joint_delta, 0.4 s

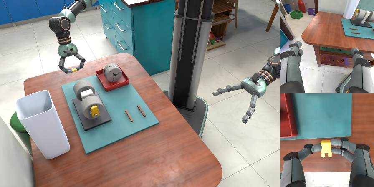R joints -8 51 88 64 -71 36, 425 -472 59, 18 20 -96, 76 -66 1, 19, tips 0 -21 129, 12 15 130, -12 16 130. L joints -27 40 106 99 -29 20, 447 274 119, 70 -56 -44, -61 -79 4, 126, tips 0 75 145, 12 -74 147, -12 -74 147. Torso joints 768. Base. Camera 1097 188 731, -66 -29 -69, -38 92 -3

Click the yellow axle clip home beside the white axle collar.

R435580500761644397485t500514493i500490495m500488495 L501500500499500501500 B500500500
